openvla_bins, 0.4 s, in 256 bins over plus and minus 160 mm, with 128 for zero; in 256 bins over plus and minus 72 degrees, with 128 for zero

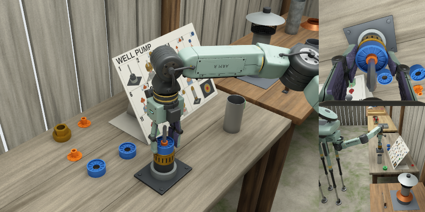R 14 102 967, -1 83 56, -83 30 -47, 53. Base. Camera 740, 2 -83 -56

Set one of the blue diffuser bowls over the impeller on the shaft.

128 129 128 128 128 128 145 128 128 128
